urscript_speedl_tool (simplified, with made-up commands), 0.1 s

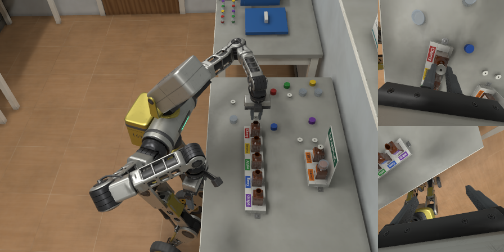R -58 1144 674, 0 100 0, -38 0 -93, 110. L 204 1329 1159, 0 100 0, 100 0 -3, 23. Base. Camera 1469, -6 76 64, 100 8 0

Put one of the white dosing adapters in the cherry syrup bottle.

right: speedl(in_tool([0.000, 0.000, 0.000, 0.00, 0.00, 0.00]), a=5)
right: rq_move(0)
left: speedl(in_tool([-0.016, 0.006, 0.016, 0.00, 0.00, 0.00]), a=5)
left: rq_move(255)
set_base([0.000, 0.000, 0.00])
